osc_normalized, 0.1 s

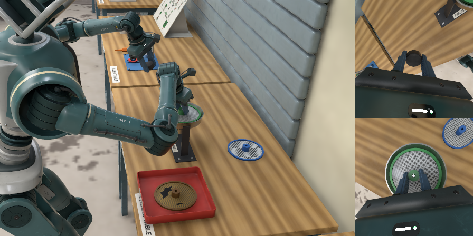R 539 57 159, 39 24 -89, 51 -86 -1, 26. L 491 296 236, 40 7 -91, -77 -52 -38, 37. Base. Camera -26 -1187 941, 35 78 -52, 93 -37 6

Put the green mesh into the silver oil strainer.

[-0.002, -0.002, -0.014, 0.000, 0.000, 0.000, 1.00, 0.000, 0.000, 0.000, 0.000, 0.000, 0.000, 0.52, 0.000, 0.000, 0.000]
